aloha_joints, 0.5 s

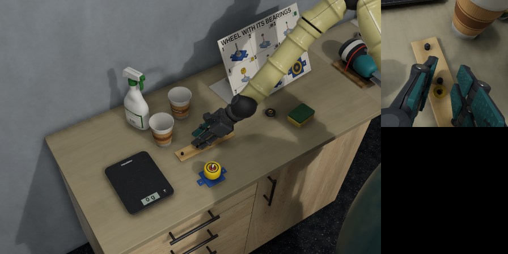R joints 128 28 31 119 44 22 89, 755 -80 51, 52 33 -78, 54 -84 0, 31. Torso joints 634. Base. Camera 188 761 1252, 39 -54 -75, -81 -58 0
[2.229, 0.486, 0.538, 2.073, 0.768, 0.376, 1.555, 0.28, 0.634, 0.000, 0.000, 0.000]

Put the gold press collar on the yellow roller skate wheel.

[2.211, 0.495, 0.547, 2.070, 0.751, 0.386, 1.558, 0.12, 0.634, 0.000, 0.000, 0.000]
